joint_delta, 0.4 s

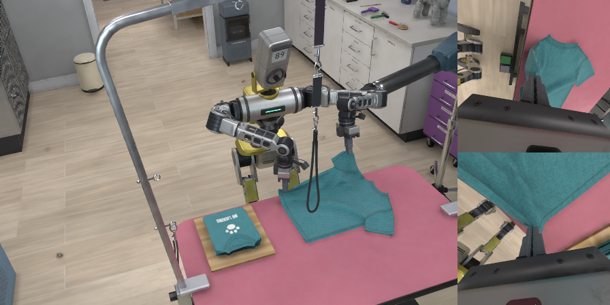R joints 116 18 -117 82 -63 76 -11, 489 -74 977, 0 0 -100, 91 -40 0, 2. L joints 97 57 -73 116 90 -102 -27, 425 237 1047, 26 2 -97, 96 9 26, 3. Torso joints 374. Base. Camera 1881 -550 2189, -81 15 -57, 23 97 -8

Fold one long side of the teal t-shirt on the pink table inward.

R472475502412516520489498 L489414484310482491407498
